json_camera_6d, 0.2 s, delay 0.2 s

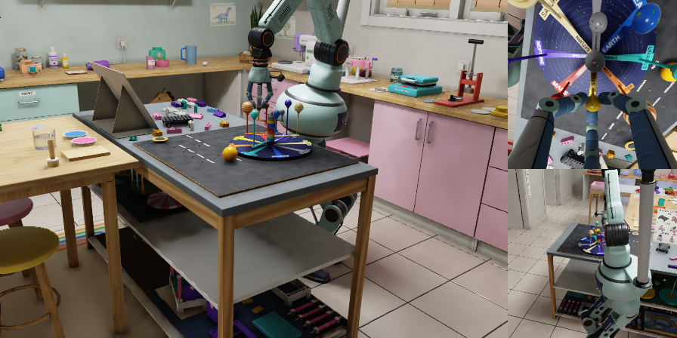R 21 -244 1877, -2 94 34, -87 15 -47, 19, tips 0 -17 146, 15 10 146, -16 9 146. Base. Camera 1331, 2 -94 -34
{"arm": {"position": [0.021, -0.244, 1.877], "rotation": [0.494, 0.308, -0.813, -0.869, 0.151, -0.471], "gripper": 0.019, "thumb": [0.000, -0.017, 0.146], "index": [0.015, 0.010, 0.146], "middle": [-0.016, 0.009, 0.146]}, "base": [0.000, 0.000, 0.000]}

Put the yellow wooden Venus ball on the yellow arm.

{"arm": {"position": [0.021, -0.241, 1.878], "rotation": [0.494, 0.308, -0.813, -0.869, 0.151, -0.471], "gripper": 0.024, "thumb": [0.000, -0.020, 0.147], "index": [0.018, 0.011, 0.146], "middle": [-0.019, 0.010, 0.146]}, "base": [0.000, 0.000, 0.000]}
